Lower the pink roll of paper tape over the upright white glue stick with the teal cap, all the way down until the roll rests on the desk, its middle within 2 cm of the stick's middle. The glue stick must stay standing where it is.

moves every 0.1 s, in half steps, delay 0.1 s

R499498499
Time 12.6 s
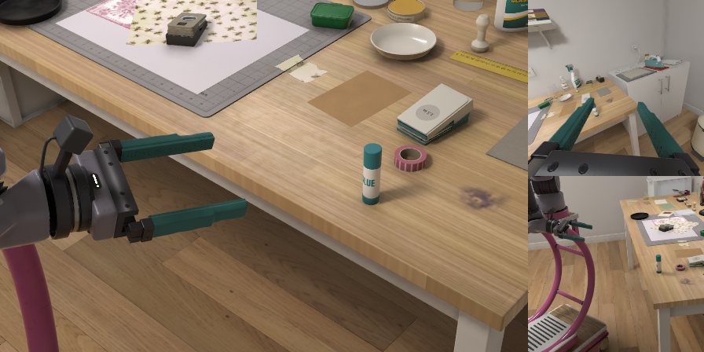C538 R482627422588519544538527412080e440519384

R501500501
R510500505499500501500
R529504516497500506500
R554510531493500510500
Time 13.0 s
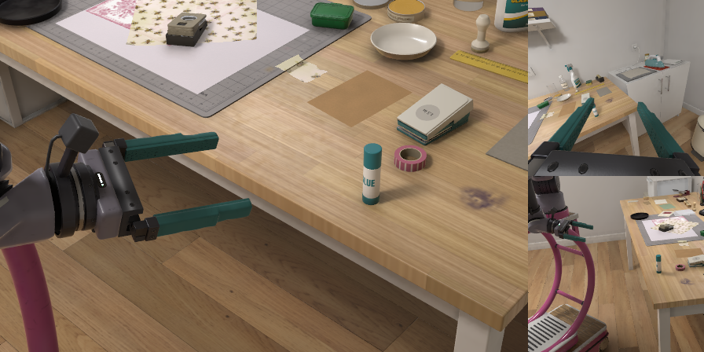C538 R485628423588521544538527411080e443518387

R573516549488500514500
R582518561487500515500e554470616
R580520568487502518500e546472619
R576520572487502518500
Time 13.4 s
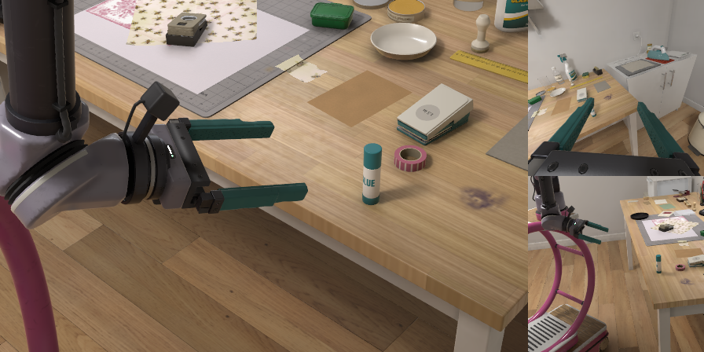C538 R502632435585534541535523409080e454513409

R573522577487502518500
R568522581488500517500
R563524584487500518500e515488604
R558526585487502518500e508490596
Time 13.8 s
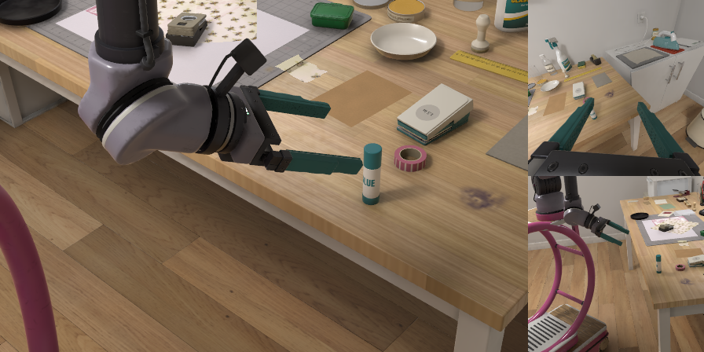C538 R516637452579547538533519408080e459510432

R555526588487502518500e508496594
R551528589487502518500e507502592
R547530591487500518500e507506589
R545534592487500518500e509512585
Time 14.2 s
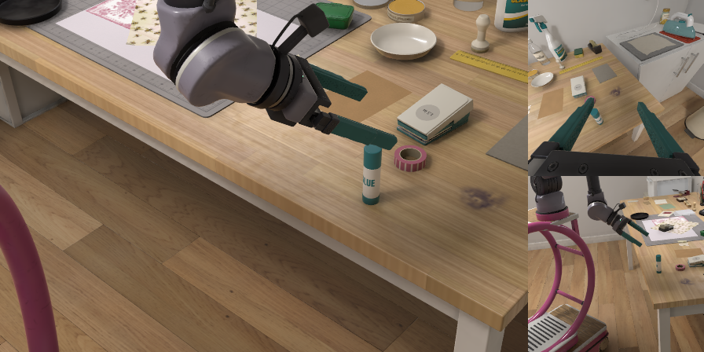C538 R526643468574559533530515406080e460510446

R542536592485500517500e510520584
R538540593485500517500e507526598
R535544590488502517500e501534620
R534548589488502517500e497544632
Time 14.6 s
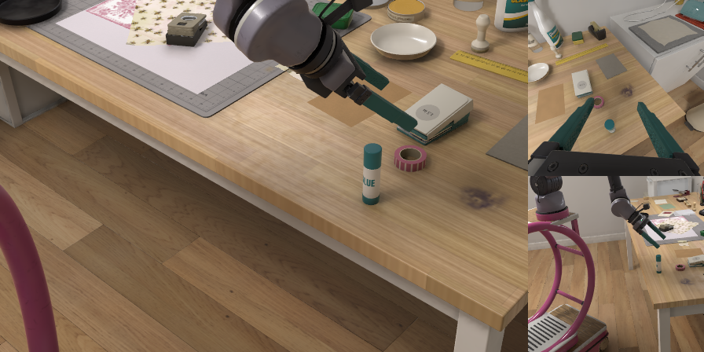C538 R536653490565571526529509405080e461516471

R533554584487500518500e496556624
R529562580485500517500e499564610
R525568567487500515500e506570588
R521570552488502514500e512572563
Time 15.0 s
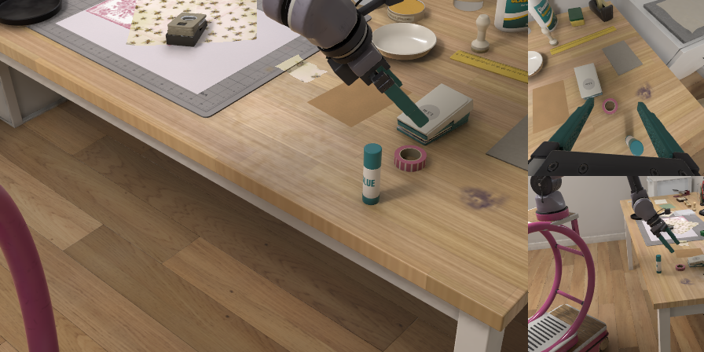C538 R542664505557580520528504404080e461524489

R519562532491502511500e517564539
R512552519494500508500e515552522
R505534506496500507500e512534510
R501516501e505520506
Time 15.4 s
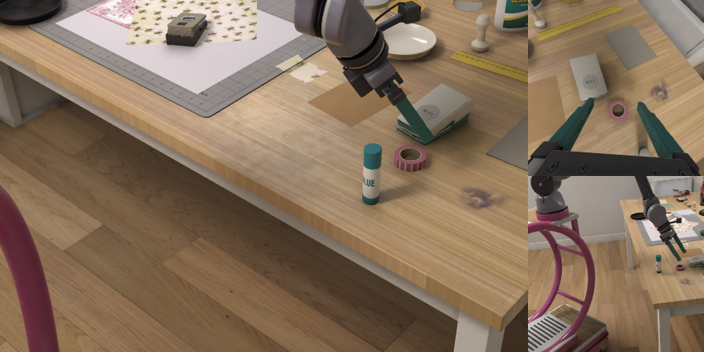C538 R545678512550586514527500404080e464539499

R500502500e503508503
Re503504500
hold
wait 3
R496496498
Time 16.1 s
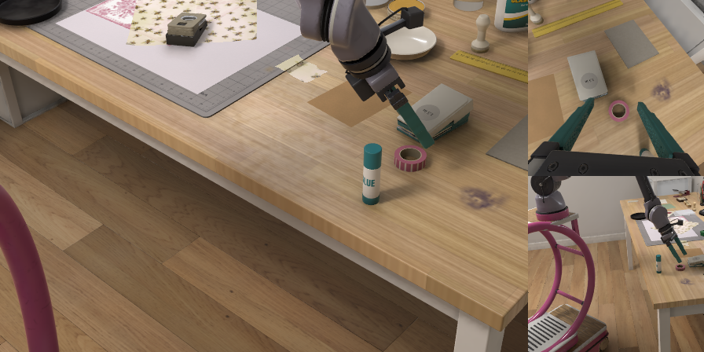C538 R546678512549586514527500404080e464540500

R494494497
hold
hold
hold
R499502496
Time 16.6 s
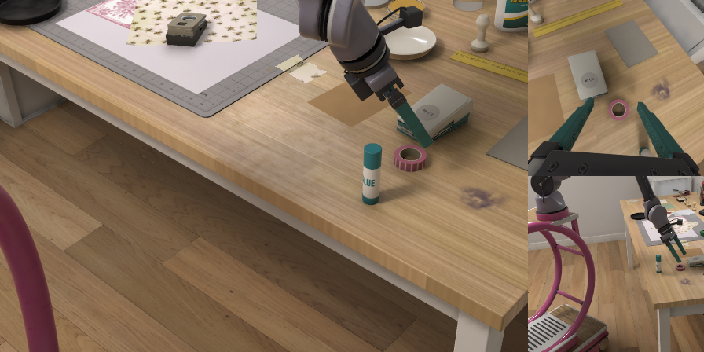C538 R545678512549586514527500404080e464539500

R497508491
R496520487
R495530486499500501488
R495538489
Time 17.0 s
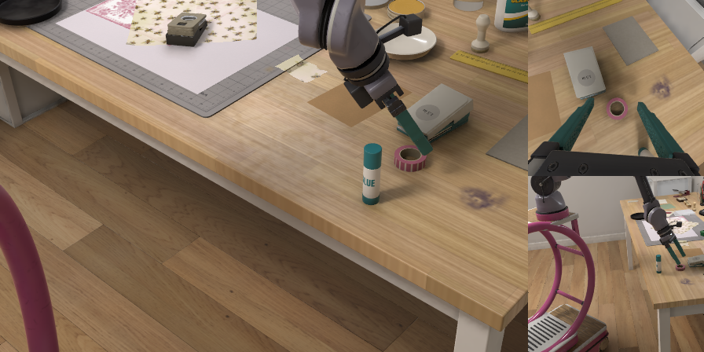C538 R545682510549586514527500404080e465543501

R496538493
R496532498500498500500
R497524497
R499512499500500500500
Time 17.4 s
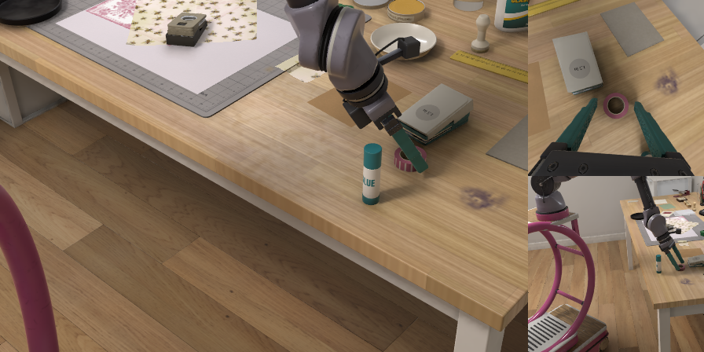C538 R545689509548586514528500404068e467549502

R499504499
R499500499
R499498499500500500472
hold
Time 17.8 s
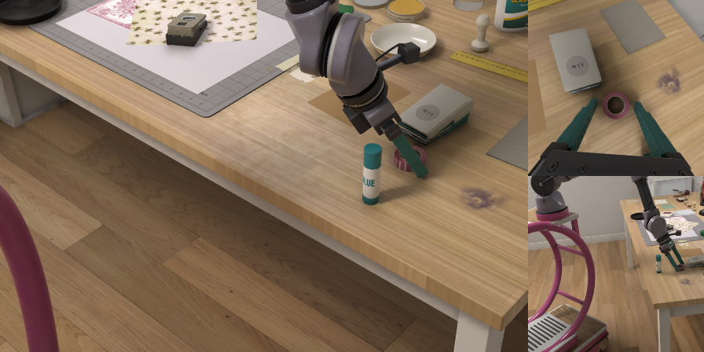C538 R544691509548587514528500404068e467550503

R499496499
hold
hold
hold
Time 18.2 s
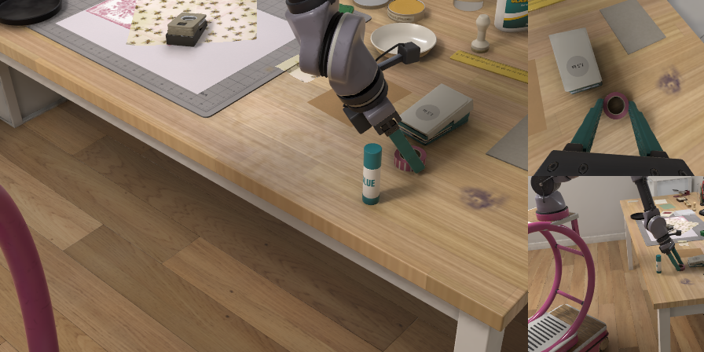C538 R544691509548587514528500404045e467550503

hold
R499496499500500500493
R499496499500500500504
hold
R499498499
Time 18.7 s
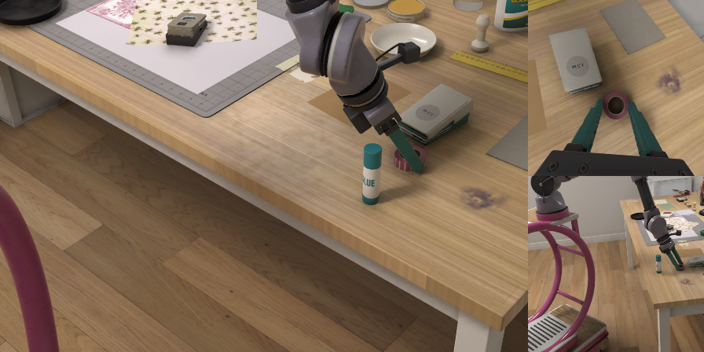C538 R545691509548587514528500404044e467550503

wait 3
R499490499
R499480499
R497454497e496460479
R495428494e491436470
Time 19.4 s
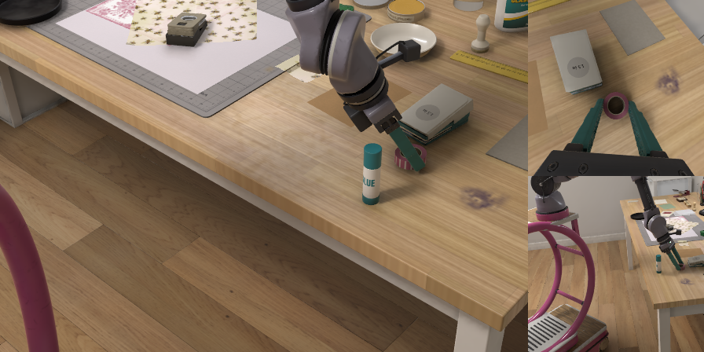C538 R545689509548587514528500404044e467549502

R489404488e483414461
R484396480e476408454
R474396467e472406450
R463406455e468410451
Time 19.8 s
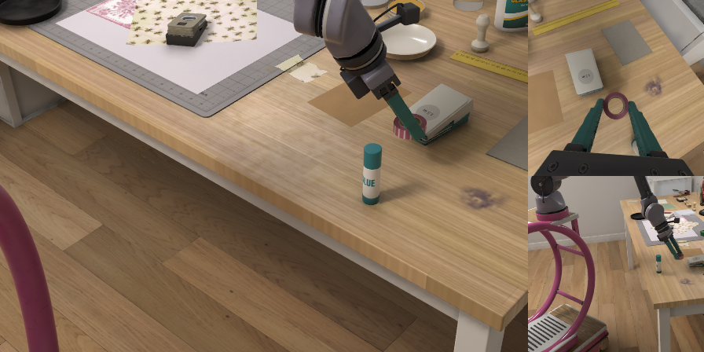C538 R542669506549586514528500404044e461528493

R451428439500502500500e467426459
R446454428e471444469
R448490433e485476490
R456518448
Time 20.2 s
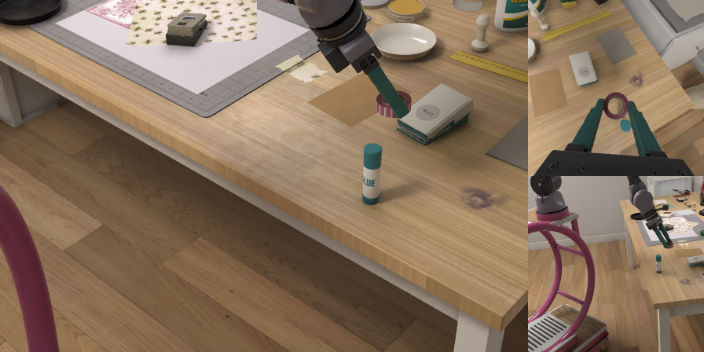C538 R533657494549586513527500404043e455516488

R473534468
R486532483
R497520494500502500500
R499510499
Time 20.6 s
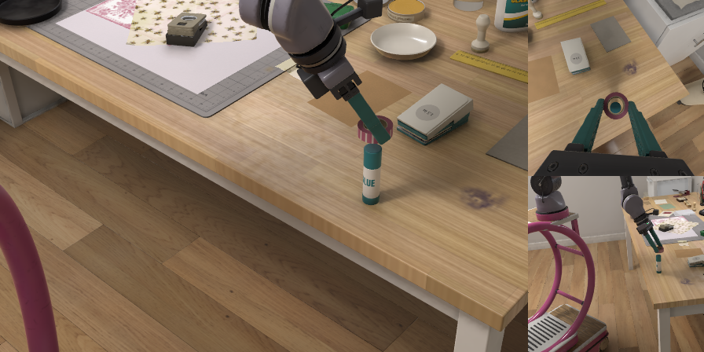C538 R528663488548587513527500404043e457520491

hold
R497498500
hold
hold
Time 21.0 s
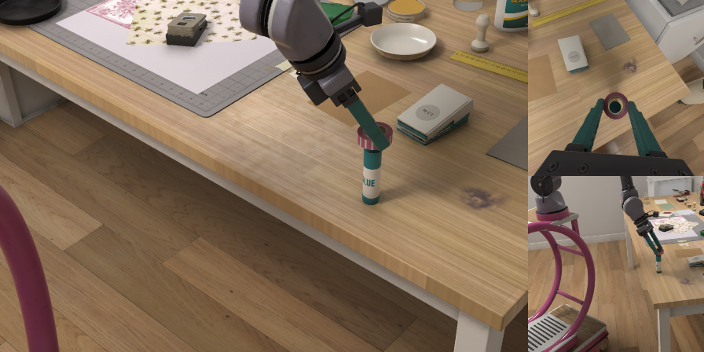C538 R528664488548587513526500403043e457521491

R497498497
R496502498
R496506498
R497510500
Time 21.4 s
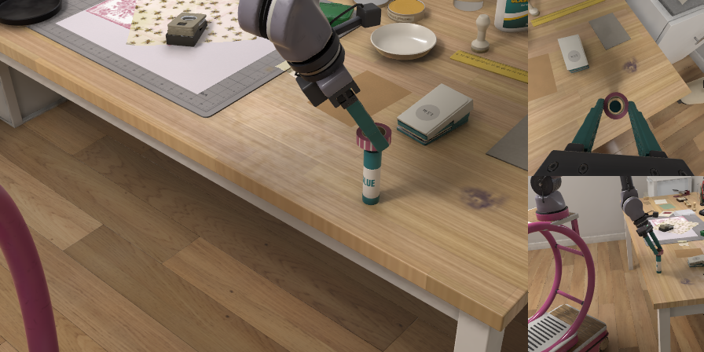C538 R528665488548587513526500403043e457521491

R499514499
R499520499
R500528497
R497536497
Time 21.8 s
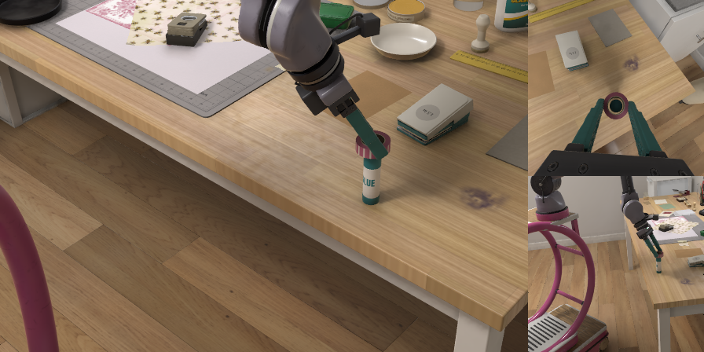C538 R528669488548587513526500403043e459524493

R497546497
R499554499
R499558499
R497556500e521556513
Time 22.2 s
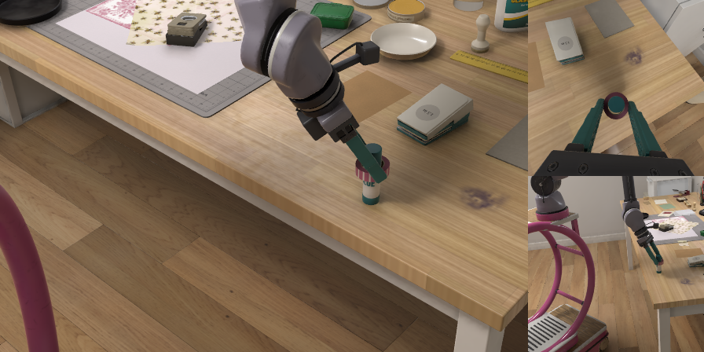C538 R528681488548587513526500403043e463536499

R497548500e520548509
R499538499e514540509
R497526500e508530509
R499516499e507520504
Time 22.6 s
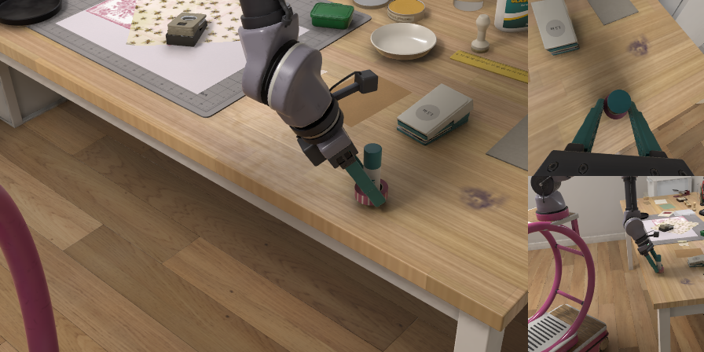C538 R527690488548587513526500403043e466544501

Re503510500
R499500499500500500504
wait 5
R499498499
hold
hold
hold
R499498499500500500525
hold
hold
hold
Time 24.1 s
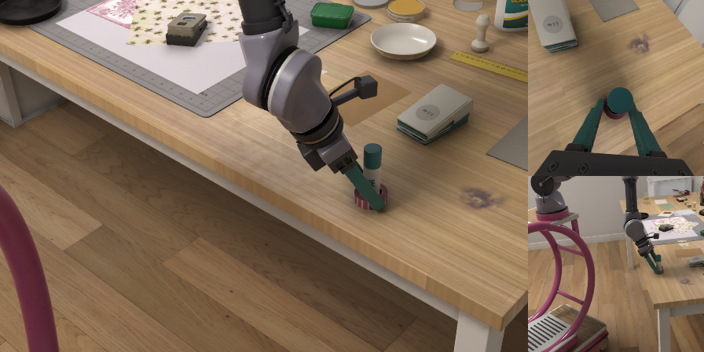C538 R528690488548587513526500403043e466545501

hold
hold
R497492500
R494484497
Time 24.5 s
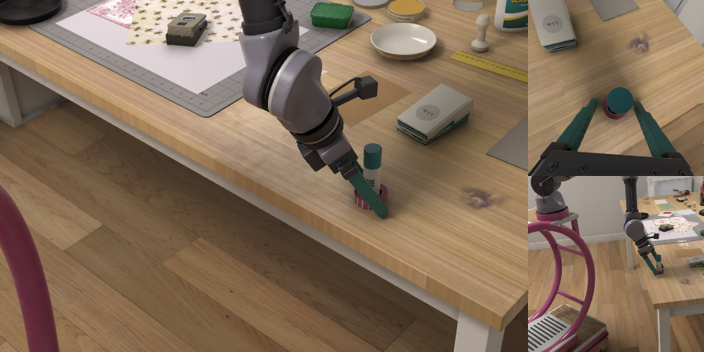C538 R528691488548587513526500403068e466545501

R487466495
R476436492
R462412489
R451400486
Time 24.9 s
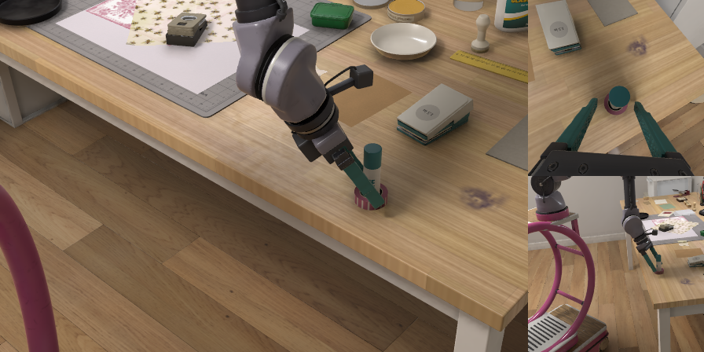C538 R524681487549586513526500403068e461534500

R445404486
R444414484e453414473
R452434484
R469460491
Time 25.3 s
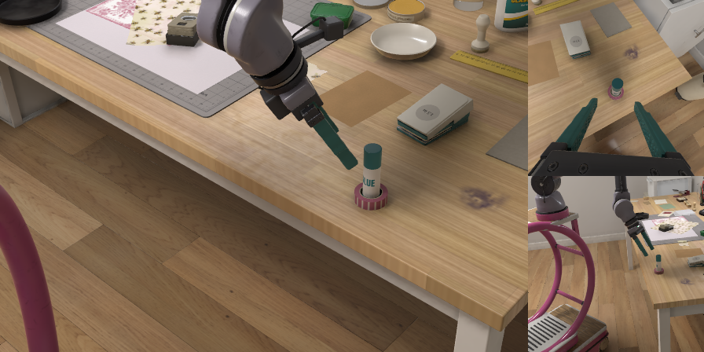C538 R514663484549586513526500403068e451516495

R485480495
hold
hold
hold
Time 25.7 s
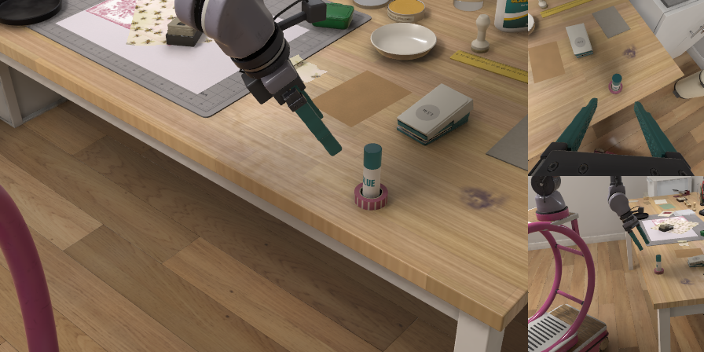C538 R511659483548587513526500403068e449514495

hold
hold
hold
hold
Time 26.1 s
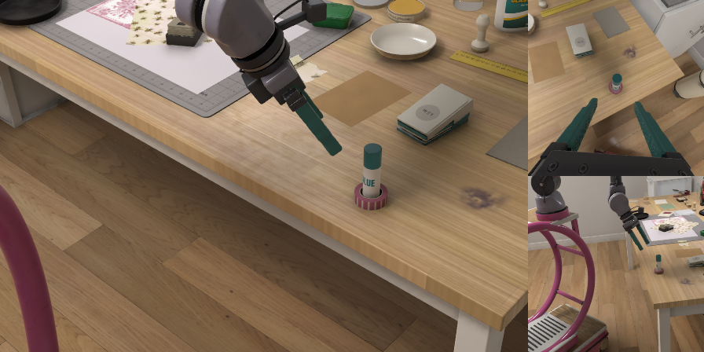C538 R511660483548587513526500403068e449514495

hold
hold
hold
hold
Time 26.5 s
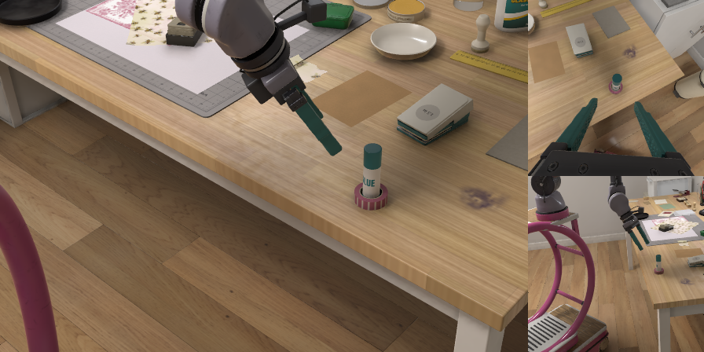C538 R511660483548587513526500403068e449514495

done
